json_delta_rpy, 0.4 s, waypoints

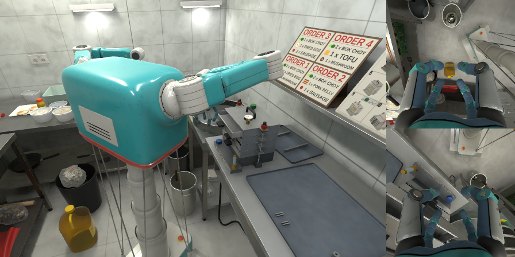R 340 -137 229, 3 -6 -100, 65 76 -2, 55, tips 0 -34 123, 35 0 123, 0 34 123, -34 0 123. L 359 325 275, 0 0 -100, 24 -97 0, 40, tips 0 26 123, 26 0 123, 0 -27 123, -27 0 123. Base. Camera -446 -636 746, 69 51 -52, 58 -81 -2

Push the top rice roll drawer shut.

{"right": {"position": {"x": 4.9, "y": -5.3, "z": -29.5}, "rotation": {"roll": 0.1, "pitch": 0.2, "yaw": 0.0}, "grip": 0.44, "thumb": {"thumb_x": 0.0, "thumb_y": -1.0, "thumb_z": 0.0}, "index": {"index_x": 0.2, "index_y": 0.0, "index_z": -0.1}, "middle": {"middle_x": 0.0, "middle_y": 0.5, "middle_z": -0.7}, "ring": {"ring_x": 0.0, "ring_y": 0.0, "ring_z": 0.1}}, "left": {"position": {"x": 0.1, "y": -0.3, "z": -0.1}, "thumb": {"thumb_x": 0.0, "thumb_y": 0.4, "thumb_z": -0.5}, "index": {"index_x": 1.1, "index_y": 0.0, "index_z": -0.1}, "middle": {"middle_x": 0.0, "middle_y": 0.1, "middle_z": 0.0}, "ring": {"ring_x": 0.1, "ring_y": 0.0, "ring_z": 0.1}}, "base": {"forward": -0.2, "left": 0.0, "turn_left": 0.0}}
